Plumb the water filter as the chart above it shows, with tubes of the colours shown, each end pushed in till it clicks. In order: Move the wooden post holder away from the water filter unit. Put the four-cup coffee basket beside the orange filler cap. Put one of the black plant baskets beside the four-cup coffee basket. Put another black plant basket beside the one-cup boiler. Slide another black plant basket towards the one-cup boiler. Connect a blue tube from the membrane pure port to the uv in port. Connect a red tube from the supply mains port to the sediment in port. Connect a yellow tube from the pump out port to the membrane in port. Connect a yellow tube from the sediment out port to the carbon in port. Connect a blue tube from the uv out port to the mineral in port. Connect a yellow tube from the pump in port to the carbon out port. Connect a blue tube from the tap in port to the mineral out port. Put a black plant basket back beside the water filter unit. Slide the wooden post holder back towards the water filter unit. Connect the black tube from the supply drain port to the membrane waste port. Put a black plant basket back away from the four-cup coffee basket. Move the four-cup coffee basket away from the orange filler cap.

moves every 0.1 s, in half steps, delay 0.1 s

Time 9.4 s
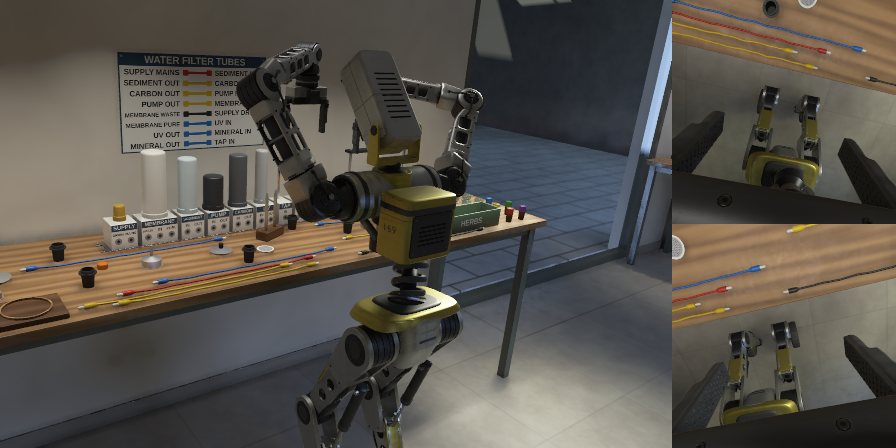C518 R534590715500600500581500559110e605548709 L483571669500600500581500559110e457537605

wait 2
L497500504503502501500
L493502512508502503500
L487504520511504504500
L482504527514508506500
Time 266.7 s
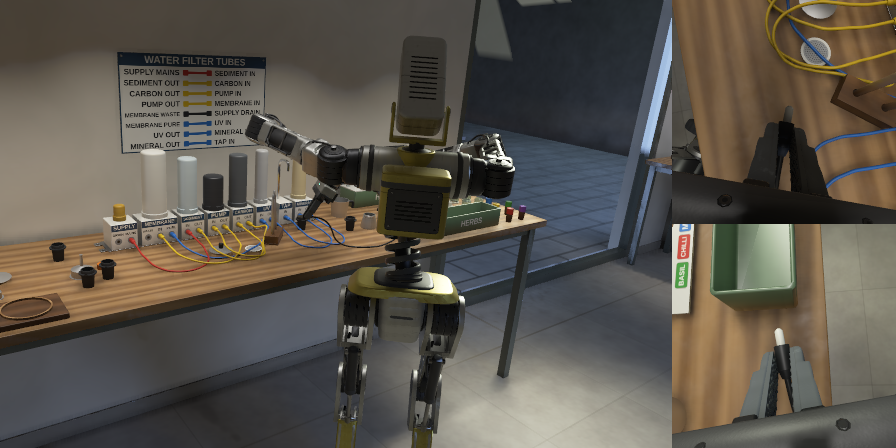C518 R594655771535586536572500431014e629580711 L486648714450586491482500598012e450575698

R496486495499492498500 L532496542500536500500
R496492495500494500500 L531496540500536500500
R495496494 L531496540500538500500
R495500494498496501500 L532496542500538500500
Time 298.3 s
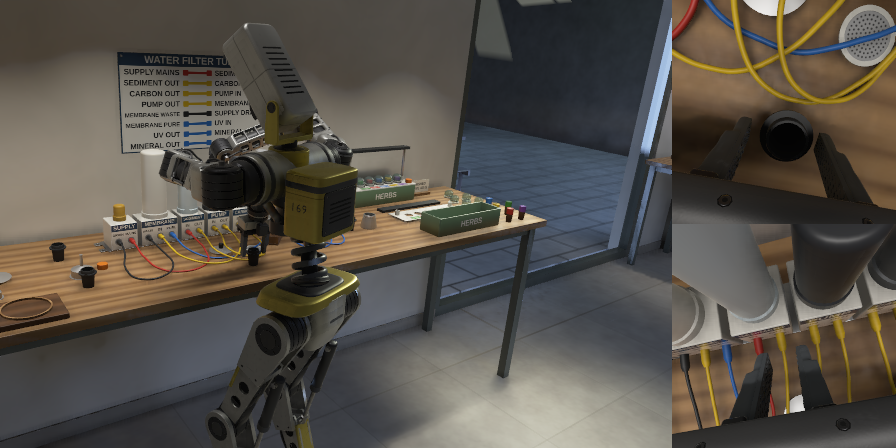C518 R401644730471587540581500559025e481571731 L447673686490598514581500559061e402593633

hold
L501488497
L503474496
L505458496
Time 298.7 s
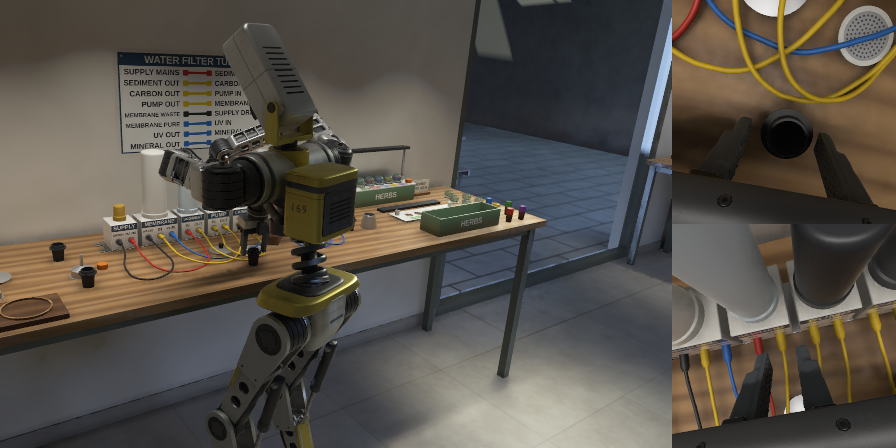C518 R401644730471587540581500559025e481571731 L447671685490598514581500559061e402593632

L501452493500500500479
L484460490503498501500
L463476485504498503500
L437486475504500505500
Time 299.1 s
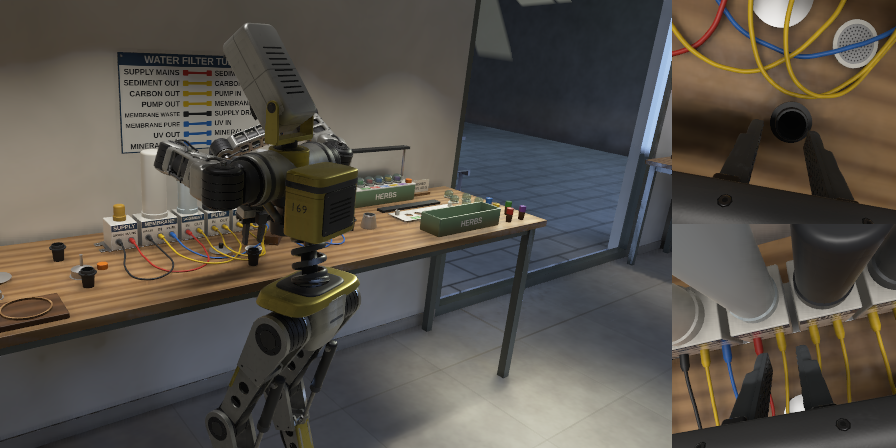C518 R401644730471587540581500559025e481571731 L445662683489598516581500559040e399587631

L416492465504500505500
L405494462506500504500
L402496459507500505500
L400496460507500505500
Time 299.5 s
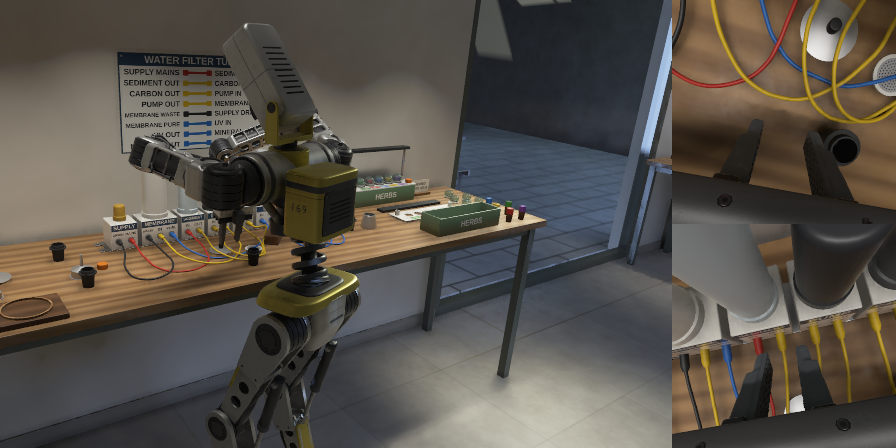C518 R401644730471587540581500559025e481571731 L426660676486597520581499559040e387583620

L403494461507500505500
L402494459505500506500
L403494461505500506500
L403494461504500505500
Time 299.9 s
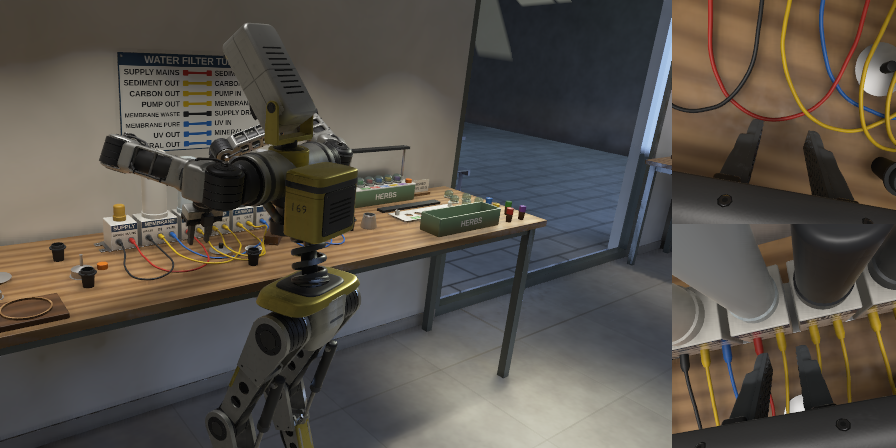C518 R401644730471587540581500559025e481571731 L407659668482595525581500559040e375580602

L400494460507500505500
L402494459507500505500
L403494461507500505500
L403494461505500506500
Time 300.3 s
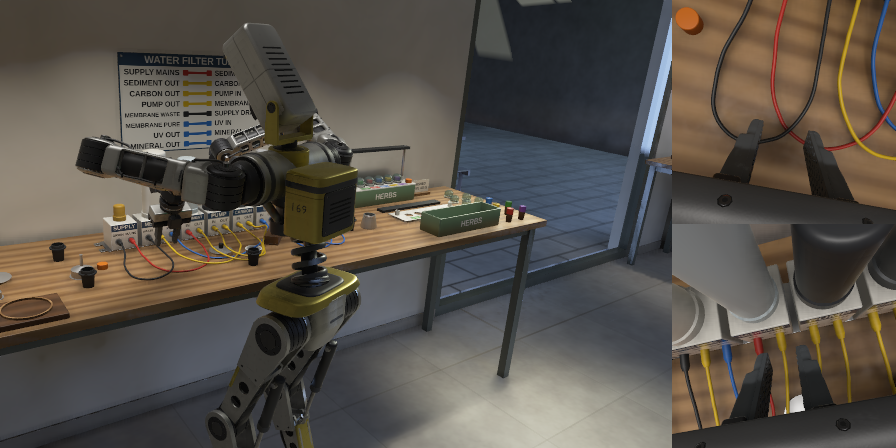C518 R401644730471587540581500559025e481571731 L383657658479593530581500559040e369578582

L403492461505500506500
L402492459507500505500
L400494460507498505500
L403494461506498504500
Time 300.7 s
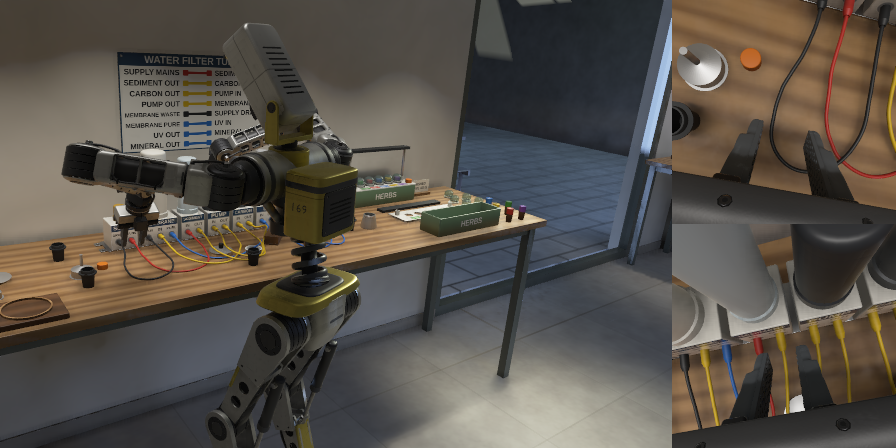C518 R401644730471587540581500559025e481571731 L361656649475590535581500559040e368579565

L404494463506500504500
L408494463507500505500
L419496466505500506500e506500472
L441496475
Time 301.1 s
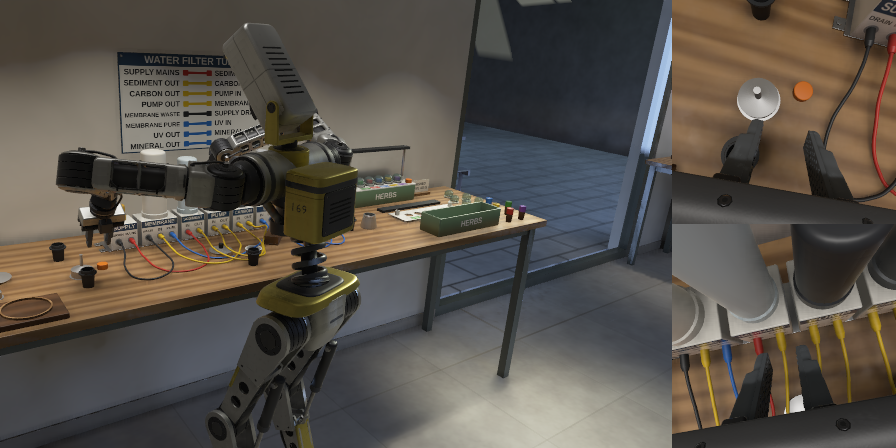C518 R401644730471587540581500559025e481571731 L340655640472588539581500559040e370580554

L464496486503500501500
L483498493503500501500
hold
hold
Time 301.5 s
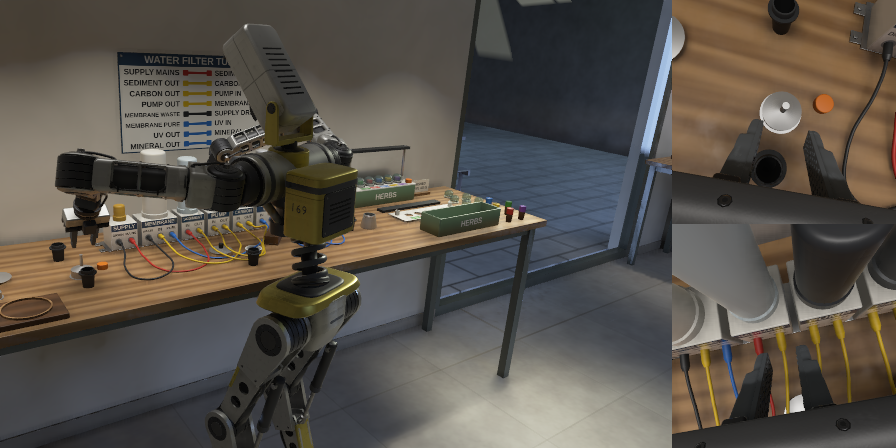C518 R401643730471587540581500559025e481572731 L334654637471587541581500559040e371580551

hold
hold
L496510506500500500497
L492524515500500500496
L486540522498500501497
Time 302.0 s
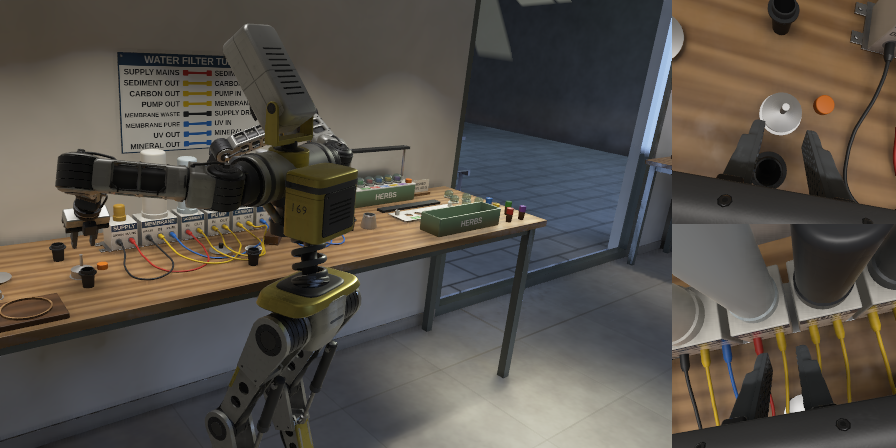C518 R401643730471587540581500559025e481572731 L333656638471586541581500559036e370581552

L483548524
L483550524500500500497
L484546521
L488538517
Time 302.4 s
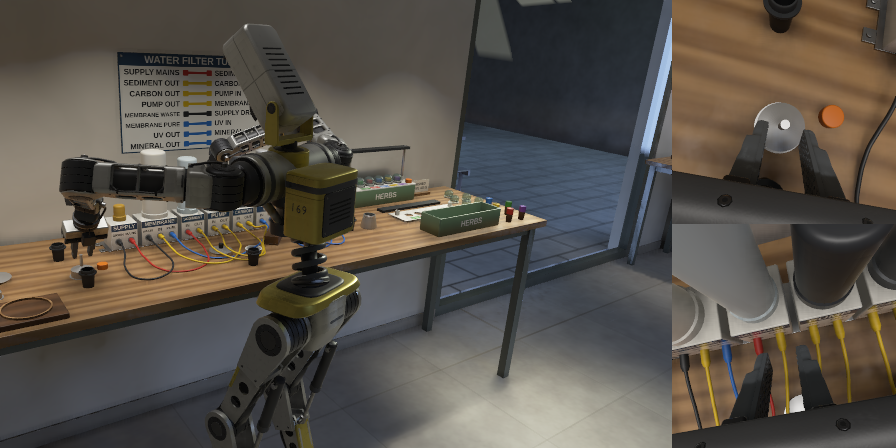C518 R401644730471587540581500559025e481572731 L329666644471587540581500559031e368586560

L491528513
L495514507
hold
L500500500
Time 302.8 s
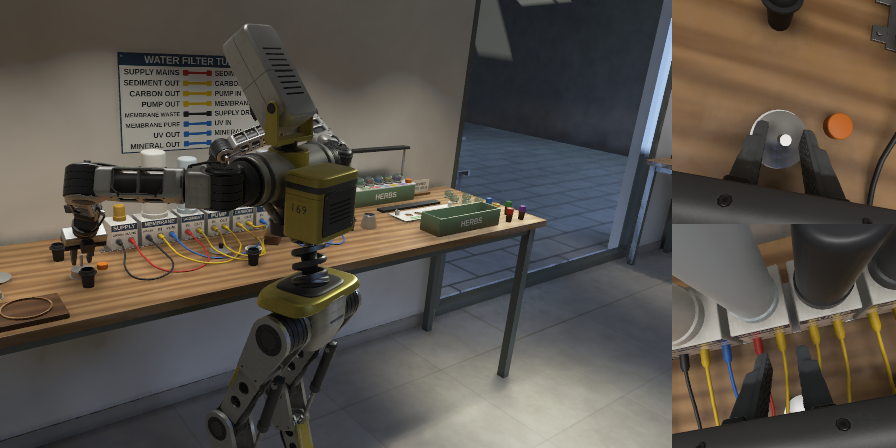C518 R401644730471587540581500559025e481572731 L328671646470587540581500559031e368589565

L500500500500500500497
hold
hold
L500500500500500500497
hold
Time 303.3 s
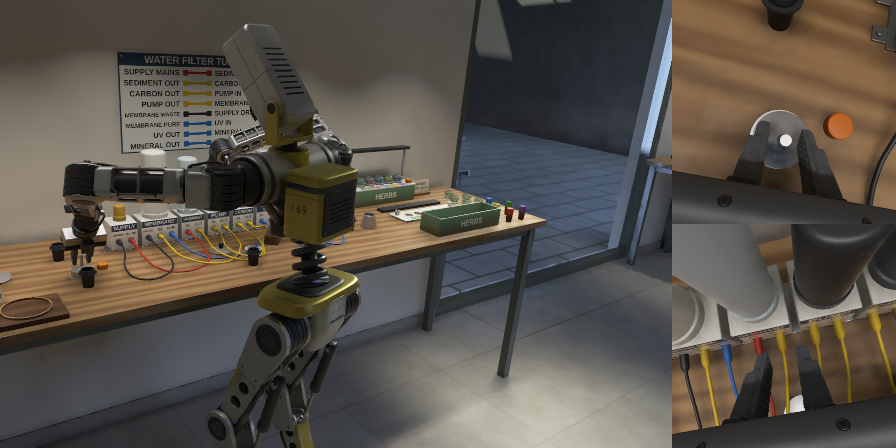C518 R401644730471587540581500559025e481572731 L328671646470587540581500559028e368589565

L500500500500500500497
hold
L500500500500500500497
hold
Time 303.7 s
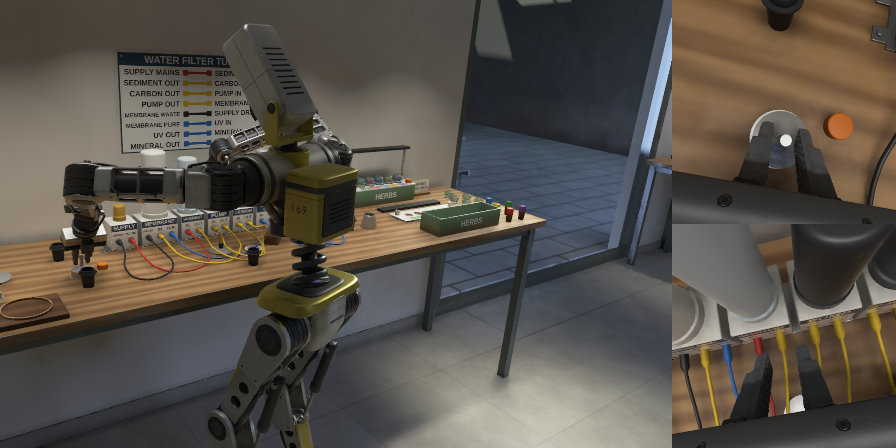C518 R401644730471587540581500559025e481572731 L328671646470587540581500559022e368589565

L500500500500500500497
hold
L500500500500500500497
hold
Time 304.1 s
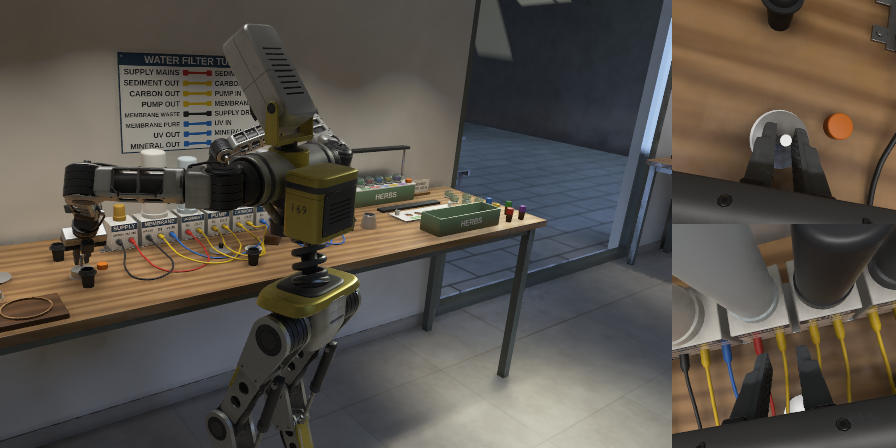C518 R401644730471587540581500559025e481572731 L328671646470587540581500559016e368589565

L500500500500500500497
hold
L500500500500500500497
hold
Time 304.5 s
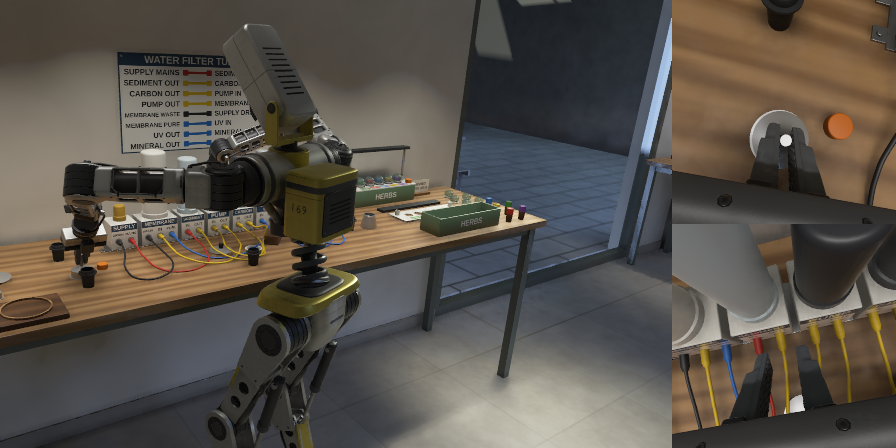C518 R401644730471587540581500559025e481572731 L328671646470587540581500559010e368589565

hold
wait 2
L500486500
L500472500
L505460502
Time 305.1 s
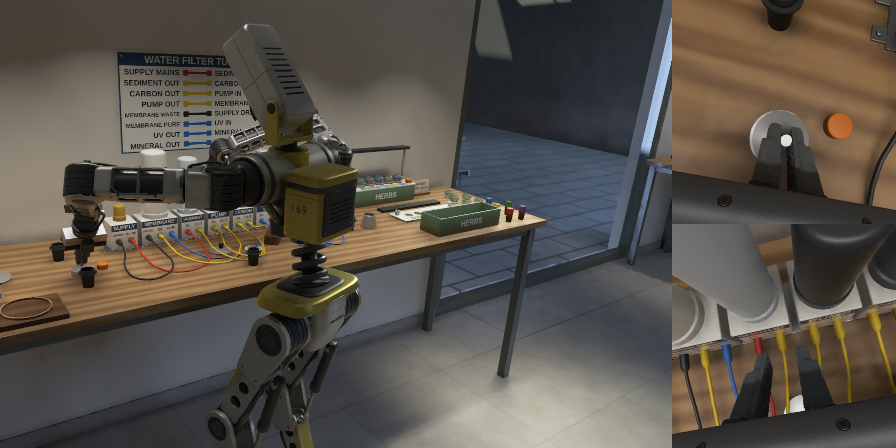C518 R401644730471587540581500559025e481572731 L328670646471587540581500559007e368589564

L513458503
L532466511
L555482517
L571494521e500484509
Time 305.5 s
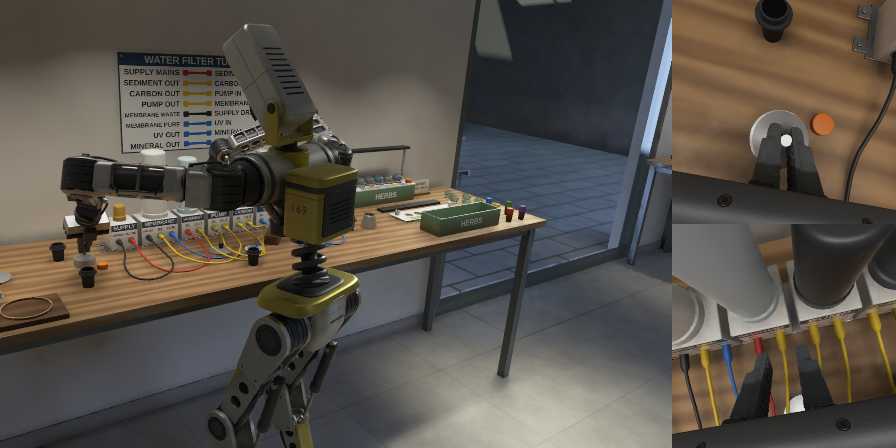C518 R401644730471587540581500559025e481572731 L331662647470587540581500559007e368585562

L577500525
L580500527
L581500525
L581500525
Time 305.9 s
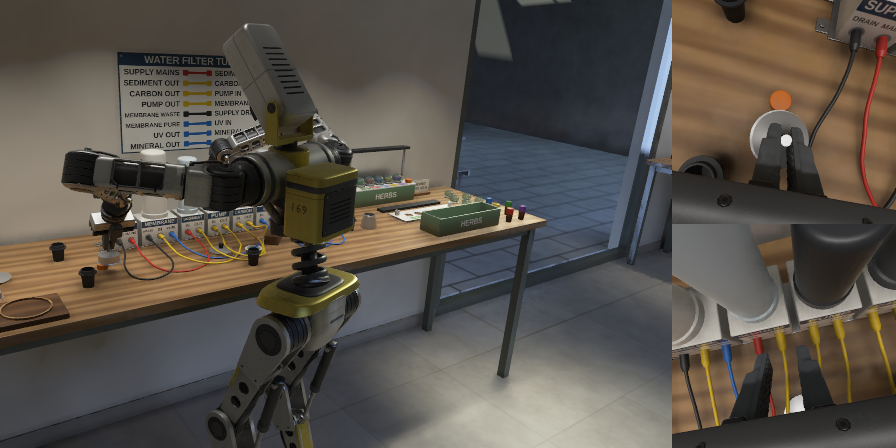C518 R401644730471587540581500559025e481571731 L348661652470587540581500559007e368583565

L577502525
L563510520
L546520513
L525532506
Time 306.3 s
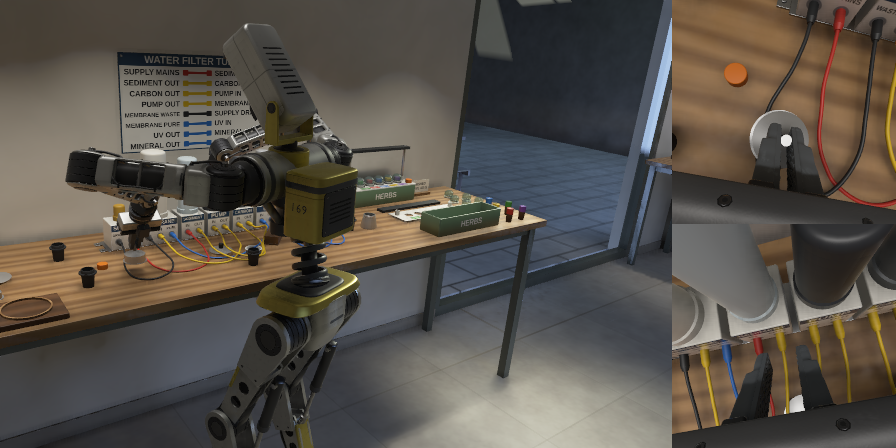C518 R401644730471587540581500559025e481571731 L363661657470587540581500559007e368584571

L508538503
L500534500
L498524501
L497512508
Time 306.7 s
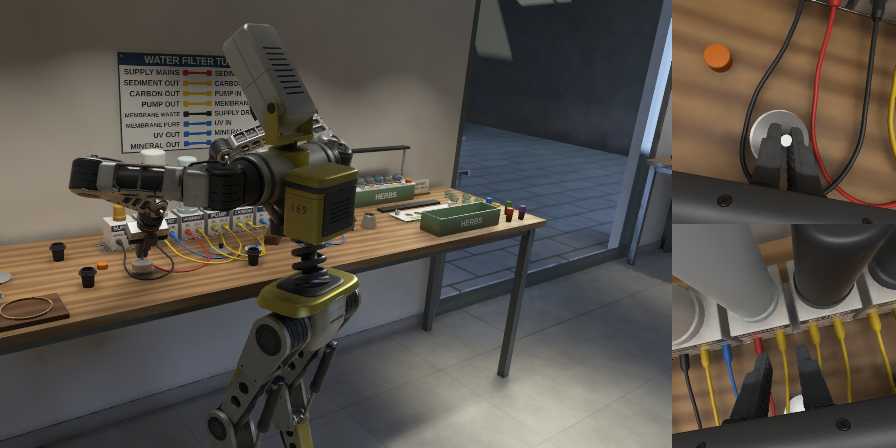C518 R401644730471587540581500559025e481571731 L367669658470587540581500559007e368589574

L499504516
L500502522
L497500521
L499500521
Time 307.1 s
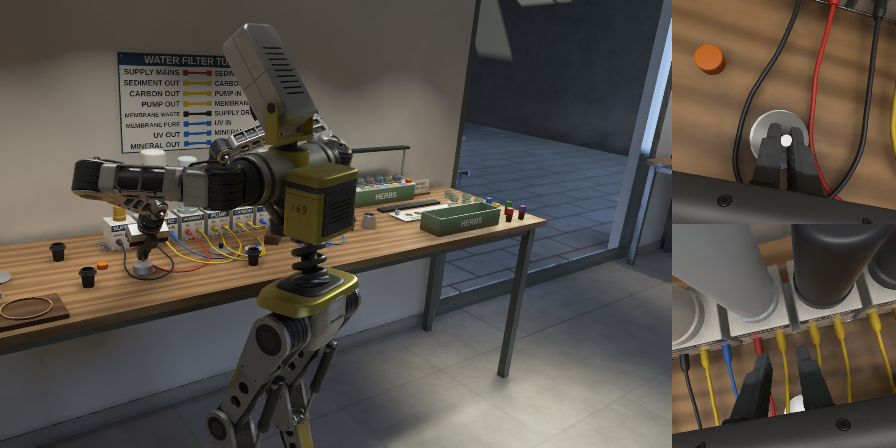C518 R401644730471587540581500559025e481571731 L367671661470587540581500559007e368590577

L499500521
L498500519
L498500514500500500514e502496513
Le502492513
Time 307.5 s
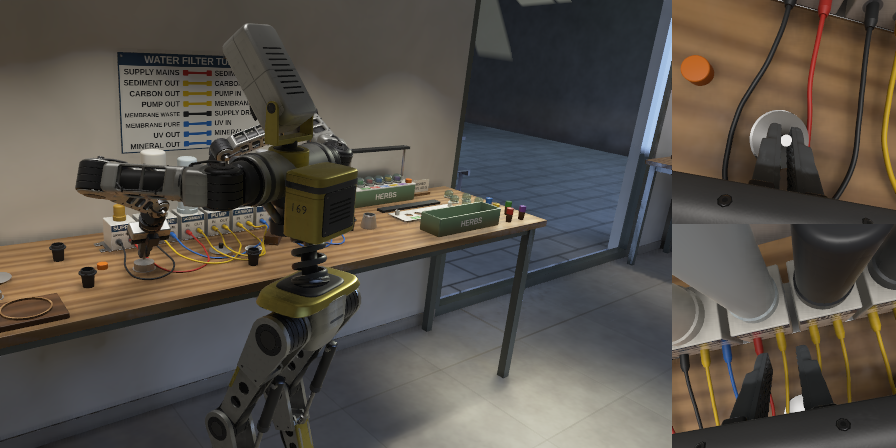C518 R401644730471587540581500559025e481571731 L367671665471587540581500559007e369590581

hold
L500500500
hold
hold
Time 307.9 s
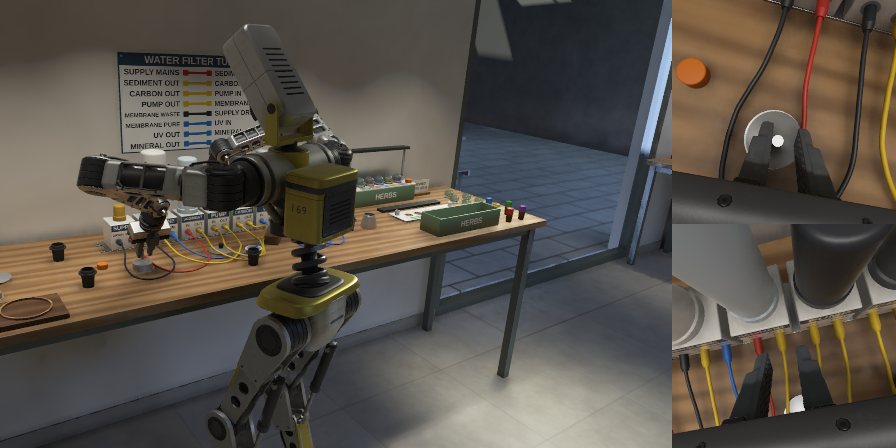C518 R401644730471587540581500559025e481572731 L367671667471587540581500559021e369589582

hold
hold
L502490495500500500518
L506480490
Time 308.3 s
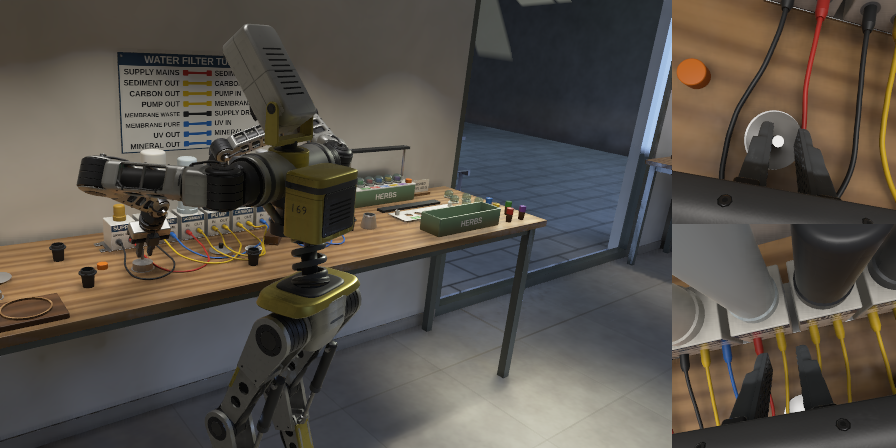C518 R401644730471587540581500559025e482572731 L366671667471587540581500559021e369589582

L513466485
L516456479
L514450480
L513452480500500500510
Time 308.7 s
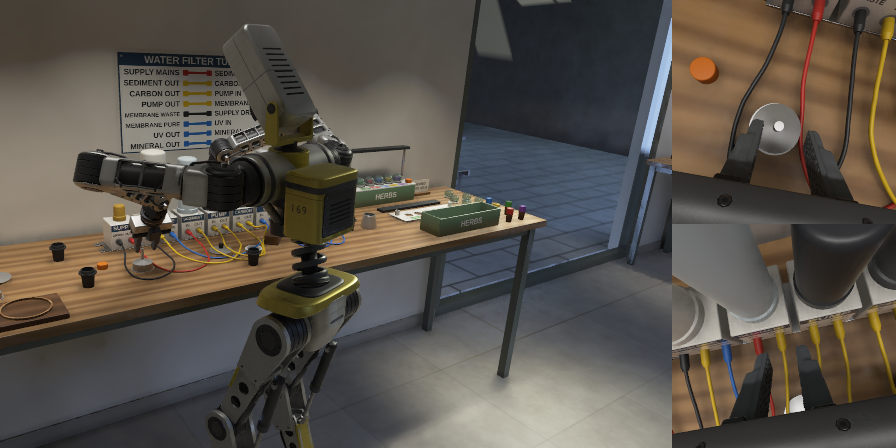C518 R401644730471587540581500559025e482572731 L369664663470587540581500559039e368585578

L510458479
L510462471
L514464451
L519466435
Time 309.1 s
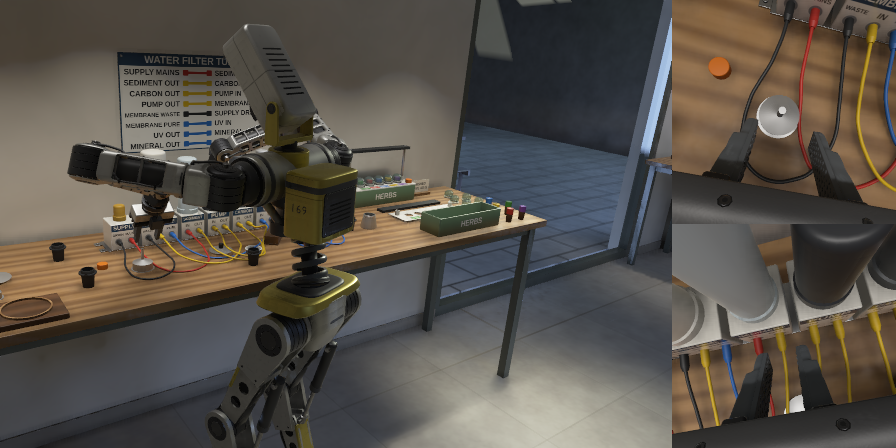C518 R401644730471587540581500559025e482572731 L371654658470587540581500559049e368580572

L519470430
L517472436
L513480454499500498500
L508488471
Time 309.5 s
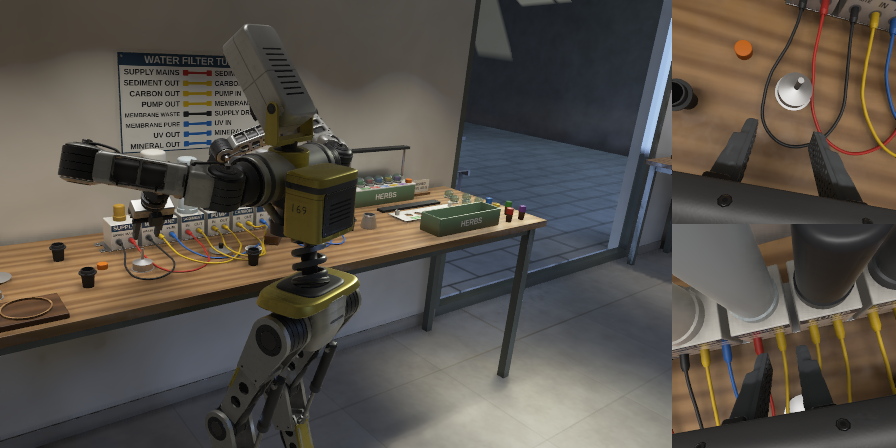C518 R401644730471587540581500559025e482572731 L375647644470586541581500559049e370576557

L505496487
hold
hold
hold
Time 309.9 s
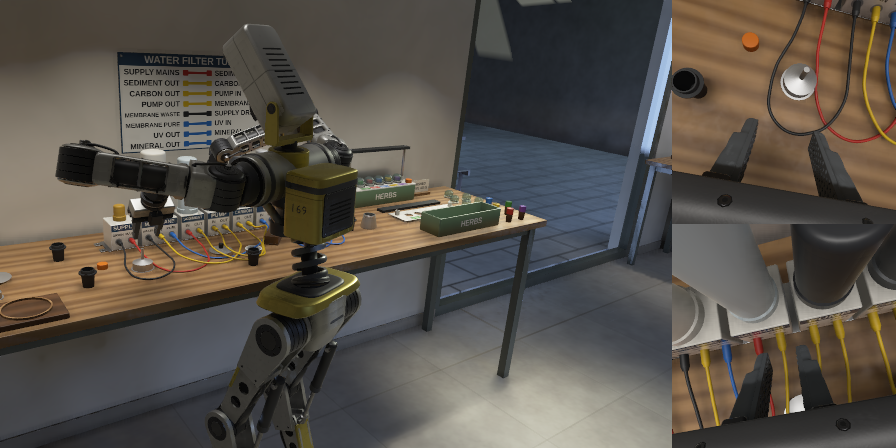C518 R401644730471587540581500559025e482572731 L377646640471587540581500559049e371576552

hold
hold
hold
hold
